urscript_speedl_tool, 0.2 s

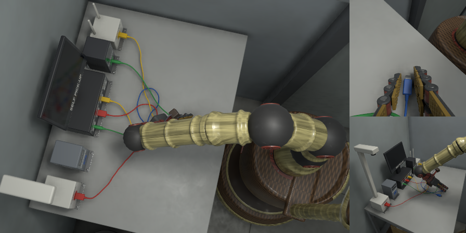R 62 1463 283, 61 73 32, 62 -18 -76, 25. Camera 1491, 0 98 20, 100 0 0

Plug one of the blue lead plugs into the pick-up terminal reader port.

speedl(in_tool([0.000, 0.000, 0.000, 0.00, 0.00, 0.00]), a=5)
rq_move(201)
